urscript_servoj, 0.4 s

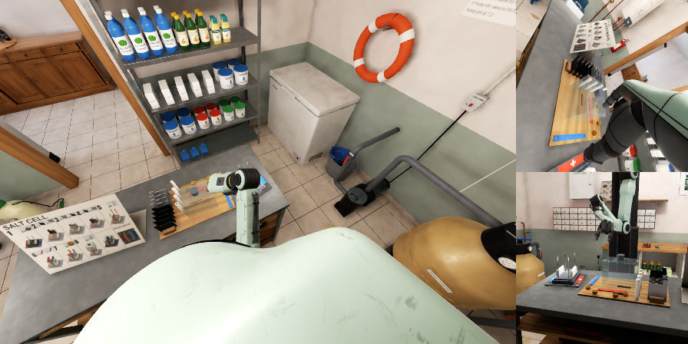R joints 42 2 125 37 -100 -73, 478 -189 242, 25 -22 -94, 76 65 5, 64, tips 20 -1 149, 20 113 150, 8 52 90, -14 48 80. Torso joints 831. Base. Camera 84 -49 940, 43 -39 -82, -67 -74 0
servoj([0.7309, 0.0414, 2.1892, 0.6517, -1.7429, -1.2699])
rq_move(113)
set_thumb([0.020, -0.001, 0.149])
set_index([0.020, 0.113, 0.150])
set_middle([0.008, 0.052, 0.090])
set_ring([-0.014, 0.048, 0.080])
set_torso([0.831])
set_base([0.000, 0.000, 0.0000])

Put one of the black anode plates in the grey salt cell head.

servoj([0.4874, 0.0834, 2.1113, 0.5931, -1.6512, -1.2434])
set_ring([-0.014, 0.048, 0.079])
set_base([0.000, 0.000, -0.0003])
